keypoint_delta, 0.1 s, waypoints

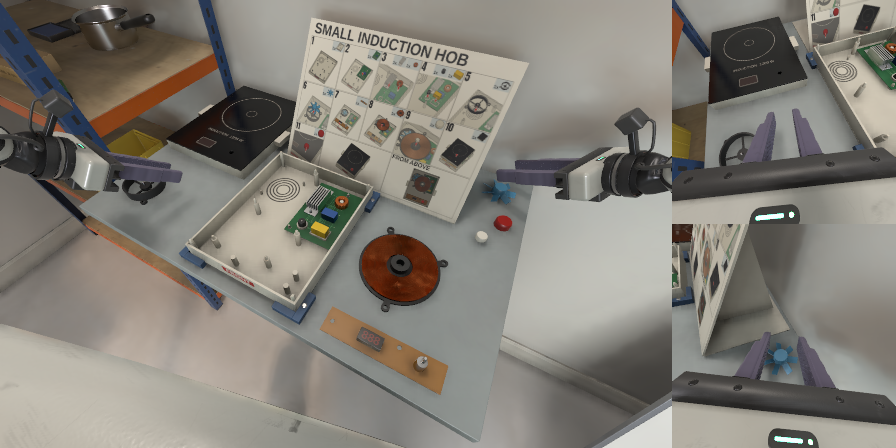R 367 422 468, -42 59 69, 86 1 51, 46. L -341 417 457, 46 68 57, 79 -2 -61, 30. Base. Head 15 52. Camera 491, 0 79 61, 100 0 0

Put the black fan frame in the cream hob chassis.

R501499501 L454509507459503539445501513 B501500500 E501499
